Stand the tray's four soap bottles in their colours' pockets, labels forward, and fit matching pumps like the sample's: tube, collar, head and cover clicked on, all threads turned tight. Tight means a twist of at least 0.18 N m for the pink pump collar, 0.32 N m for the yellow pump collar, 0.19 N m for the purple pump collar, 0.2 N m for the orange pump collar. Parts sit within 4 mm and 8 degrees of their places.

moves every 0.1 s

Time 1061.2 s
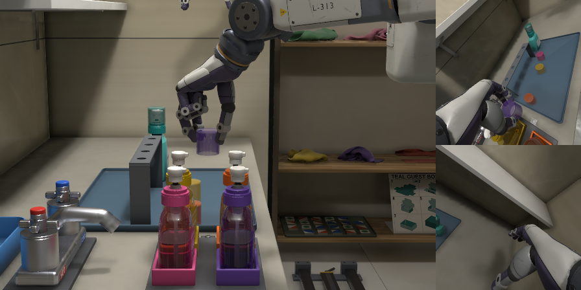C511 R494495693500600500401500517096t515488623i521606624m504606625r487607622l472604602e570493736 L496549527499600501580502439029t515476624i524433625m505433625r491459557l478459551e584491468

L506468437r499498499e533511498
L508472435
L512479434
L517486434
L520495440
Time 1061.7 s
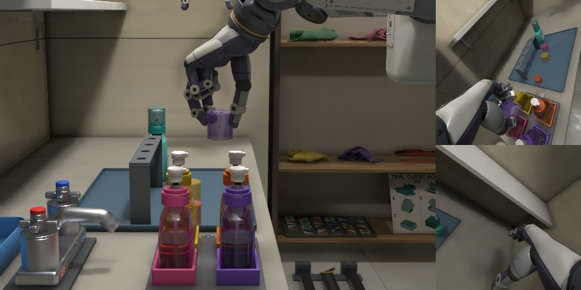C511 R494495693500600500401500517096t515488623i521606624m504606625r487607622l472604602e570493736 L501537497499600501579502439029t515476624i524433625m505433625r490457556l478459551e599495468

L520504450e519508502
L516511465e514507502
L508515482e507504501
L503513494e504502501
L500508499
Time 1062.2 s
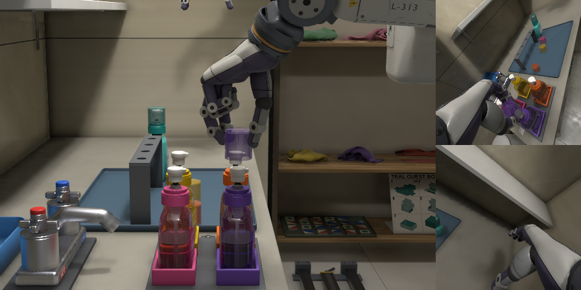C511 R494495693500600500401500517096t515488623i521606624m504606625r487607622l472604602e569493735 L507541482499600501579501439029t515476624i524433625m505433625r490457556l478459551e605498469

hold
L500501500
hold
hold
hold
